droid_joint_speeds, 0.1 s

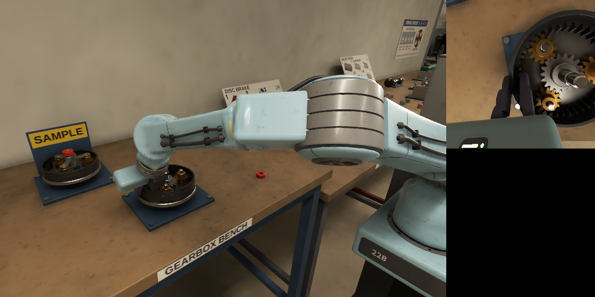R joints 8 67 -64 81 -112 -47 25, 533 -482 66, 4 -51 -86, -100 -3 -2, 14. Torso joints 515. Base. Camera 741 65 431, -58 -70 -42, -77 64 1

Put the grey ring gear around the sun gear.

[-0.02, 0.12, -0.08, -0.11, -0.13, -0.17, 0.19, 1.00, 0.000, 0.000, 0.000, 0.00]
